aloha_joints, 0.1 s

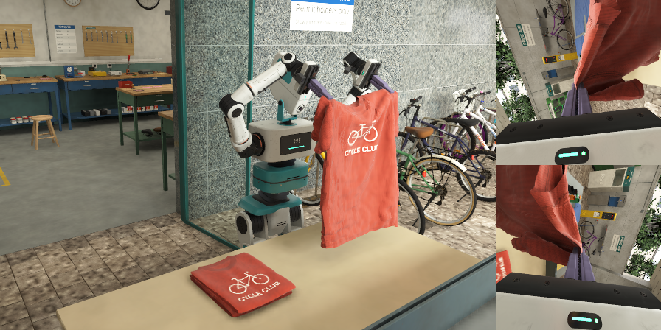R joints 149 36 -88 87 -92 90 -39, 509 -184 1495, 88 1 -47, 47 0 88, 3. L joints 153 37 -94 88 -89 87 -39, 507 191 1494, 88 0 -47, -47 0 -88, 3. Torso joints 387. Base. Camera 1660 -1396 1741, -77 56 -30, 58 81 2
[2.668, 0.641, -1.634, 1.531, -1.558, 1.518, -0.678, 0.02, 2.598, 0.631, -1.535, 1.526, -1.612, 1.563, -0.677, 0.02, 0.387, 0.000, 0.000, 0.000]

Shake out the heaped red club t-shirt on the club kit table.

[2.653, 0.517, -1.622, 1.253, -1.557, 1.522, -0.833, 0.00, 2.597, 0.502, -1.528, 1.243, -1.618, 1.561, -0.834, 0.00, 0.387, 0.000, 0.000, 0.000]
